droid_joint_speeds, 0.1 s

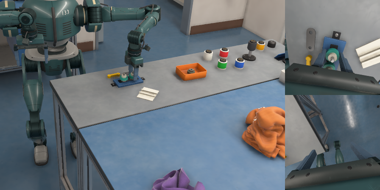R joints 112 38 -90 109 -69 97 -108, 397 -128 163, 0 0 -100, 0 -100 0, 110. L joints 111 76 -112 115 94 -86 -41, 388 352 33, 0 0 -100, 99 17 0, 42. Torso joints 258. Base. Camera 1921 -154 954, -79 29 -54, 30 95 7

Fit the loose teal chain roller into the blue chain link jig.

[0.00, 0.00, 0.00, 0.00, 0.00, 0.00, 0.00, 0.00, 0.00, 0.00, 0.00, 0.00, 0.00, 0.00, 0.00, 0.56, 0.000, 0.000, 0.000, 0.00]
